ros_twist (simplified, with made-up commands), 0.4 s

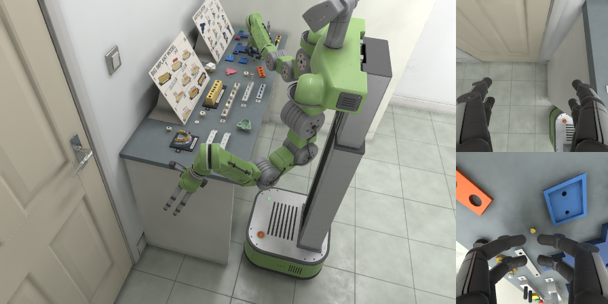R 406 -726 27, -9 -24 -97, 94 -35 0, 15, tips 18 -16 131, 18 15 131, -18 15 131, -18 -15 130. L 443 459 127, 46 0 -89, 0 -100 0, 126, tips 18 74 147, 18 -74 147, -18 -74 147, -18 74 147. Base. Camera 116 1126 1085, 16 -68 -71, -96 -26 3

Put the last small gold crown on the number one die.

right_twist: {linear: {x: 0.002, y: 0.001, z: -0.006}, angular: {x: 0.00, y: 0.00, z: -0.02}}
right_gripper: {position: 0.015}
right_thumb: {thumb_x: 0.000, thumb_y: 0.000, thumb_z: 0.000}
right_index: {index_x: 0.000, index_y: 0.000, index_z: 0.000}
right_middle: {middle_x: 0.000, middle_y: 0.000, middle_z: 0.000}
right_ring: {ring_x: 0.000, ring_y: 0.000, ring_z: 0.000}
left_twist: {linear: {x: 0.000, y: 0.000, z: 0.000}, angular: {x: 0.00, y: 0.00, z: 0.00}}
left_gripper: {position: 0.126}
left_thumb: {thumb_x: 0.000, thumb_y: 0.000, thumb_z: 0.000}
left_index: {index_x: 0.000, index_y: 0.000, index_z: 0.000}
left_middle: {middle_x: 0.000, middle_y: 0.000, middle_z: 0.000}
left_ring: {ring_x: 0.000, ring_y: 0.000, ring_z: 0.000}
cmd_vel: {linear: {x: 0.000, y: 0.000}, angular: {z: 0.000}}
